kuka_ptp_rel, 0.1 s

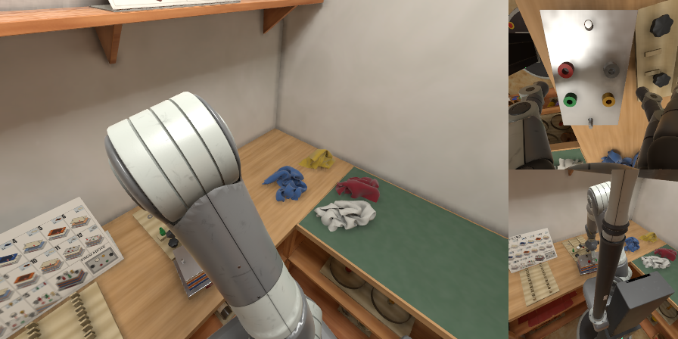R joints -38 18 -38 132 8 41 -21, 447 19 1009, 0 -1 -100, 100 -5 0, 144, tips 0 -85 177, 30 125 157, 0 82 179, -30 120 161. Torso joints 842. Base. Head -35 41. Camera 10 109 1719, 62 -43 -66, -57 -82 0

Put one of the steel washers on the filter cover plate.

PTP_REL {A1 -1.05, A2 1.39, A3 -1.42, A4 -3.44, A5 -0.68, A6 3.16, A7 5.36}
GRIP(128.9)
SET_thumb({thumb_x 0.0, thumb_y 3.8, thumb_z -0.1})
SET_middle({middle_x 0.0, middle_y -4.7, middle_z 0.2})
